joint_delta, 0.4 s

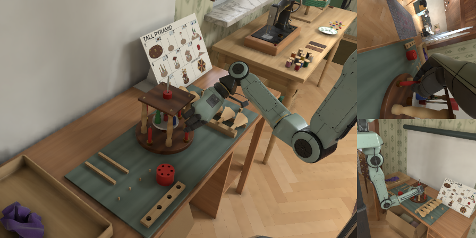R joints 15 2 103 55 -97 -120, 526 67 99, 52 25 -82, -28 95 11, 0, tips 20 43 148, 22 70 150, 8 54 76, -14 52 68. Torso joints 703. Base. Camera 30 777 821, 48 -62 -62, -75 -66 8

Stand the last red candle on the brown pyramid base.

R502498491499505490500t505528489i505473488m500499500r500499501 B500500500
